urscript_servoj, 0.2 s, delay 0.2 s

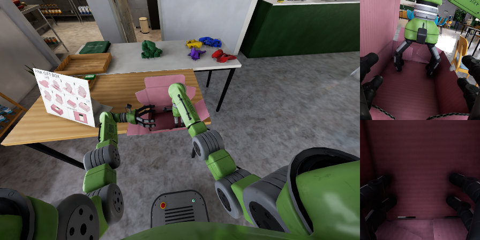R joints -16 16 58 28 45 -127 59, 581 -57 818, 0 0 -100, 100 3 0, 79, tips 18 -46 146, 18 48 147, -18 48 147, -18 -44 147. L joints 17 18 44 16 131 -131 45, 575 97 904, 3 -100 -6, -99 -4 16, 116, tips 19 66 147, 18 -66 147, -18 -64 147, -18 66 147. Torso joints 633. Base. Camera 101 -8 1472, 59 -7 -80, -12 -99 0
servoj([-0.2738, 0.2719, 1.0088, 0.4881, 0.7879, -2.2204, 1.0351]) # right
rq_move(96) # right
set_thumb([0.018, -0.046, 0.146]) # right
set_index([0.018, 0.048, 0.147]) # right
set_middle([-0.018, 0.048, 0.147]) # right
set_ring([-0.018, -0.044, 0.147]) # right
servoj([0.2962, 0.3175, 0.7749, 0.2825, 2.2920, -2.2936, 0.7789]) # left
rq_move(21) # left
set_thumb([0.019, 0.066, 0.147]) # left
set_index([0.018, -0.066, 0.147]) # left
set_middle([-0.018, -0.064, 0.147]) # left
set_ring([-0.018, 0.066, 0.147]) # left
set_torso([0.633])
set_base([0.000, 0.000, 0.0000])

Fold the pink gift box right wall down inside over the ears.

servoj([-0.2733, 0.2668, 1.0074, 0.4970, 0.7827, -2.2094, 1.0285]) # right
rq_move(98) # right
set_index([0.018, 0.046, 0.147]) # right
set_middle([-0.018, 0.045, 0.147]) # right
set_ring([-0.018, -0.045, 0.147]) # right
servoj([0.2961, 0.3182, 0.7719, 0.2759, 2.2944, -2.2941, 0.7872]) # left
rq_move(20) # left
set_middle([-0.018, -0.067, 0.147]) # left
set_ring([-0.018, 0.066, 0.146]) # left
set_base([0.000, 0.000, -0.0002])
